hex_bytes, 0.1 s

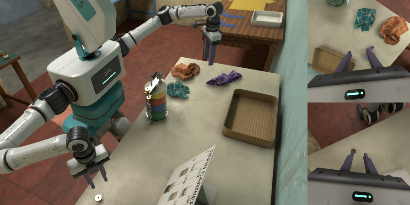R -260 756 412, 0 100 1, 84 -1 54, 40. L 256 608 1007, 0 100 0, -16 0 99, 60. Base. Camera 855, -4 66 75, 100 6 0

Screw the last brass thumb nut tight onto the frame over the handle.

7DA7B7884800800800B06800800800800800800887800800800
